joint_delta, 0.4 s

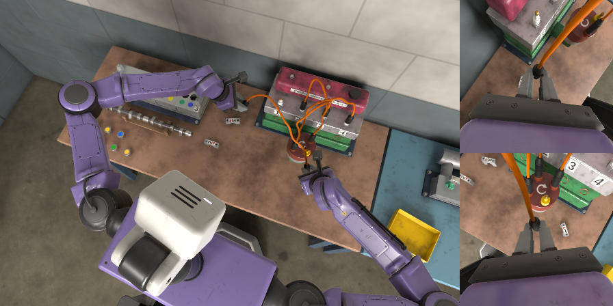R joints 81 74 84 136 40 63 9, 447 -173 213, 46 29 -84, 68 -72 13, 17. L joints 103 49 69 104 83 54 -23, 561 117 248, 29 -43 -86, -86 -51 -4, 17. Torso joints 828. Base. Camera 102 -110 1206, 28 19 -94, 43 -90 -5

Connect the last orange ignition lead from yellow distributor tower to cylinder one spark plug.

R458543517471502322644483 L418425569402542355563483 B500500500
